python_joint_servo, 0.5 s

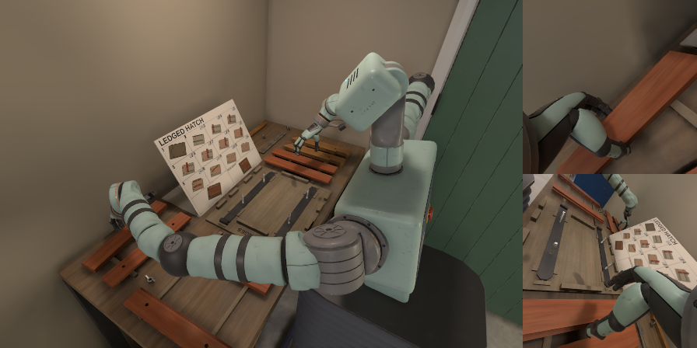R joints 99 121 -100 130 130 -44 -24, 390 -341 121, 0 0 -100, 64 77 0, 70, tips 12 -2 104, 18 80 105, 3 81 105. L joints 81 41 -55 46 80 -71 49, 734 269 24, -13 -1 -99, -99 -10 13, 53, tips 13 -7 105, 17 -72 105, 3 -73 105. Torso joints 163. Base. Camera 57 564 713, 41 -68 -60, -85 -52 1
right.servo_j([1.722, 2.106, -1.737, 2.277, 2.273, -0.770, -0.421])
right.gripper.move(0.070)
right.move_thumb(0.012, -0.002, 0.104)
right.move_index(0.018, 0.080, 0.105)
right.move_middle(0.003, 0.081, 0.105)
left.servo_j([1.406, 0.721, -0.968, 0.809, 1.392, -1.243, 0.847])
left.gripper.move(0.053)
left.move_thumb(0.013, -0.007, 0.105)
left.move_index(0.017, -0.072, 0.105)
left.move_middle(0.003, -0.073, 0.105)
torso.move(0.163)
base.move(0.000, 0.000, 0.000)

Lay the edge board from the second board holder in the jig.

right.servo_j([1.720, 2.106, -1.738, 2.280, 2.269, -0.766, -0.420])
right.move_middle(0.003, 0.080, 0.105)
left.servo_j([1.415, 0.745, -0.960, 0.848, 1.407, -1.282, 0.871])
left.gripper.move(0.038)
left.move_thumb(0.014, -0.029, 0.101)
left.move_index(0.017, -0.057, 0.104)
left.move_middle(0.003, -0.064, 0.104)
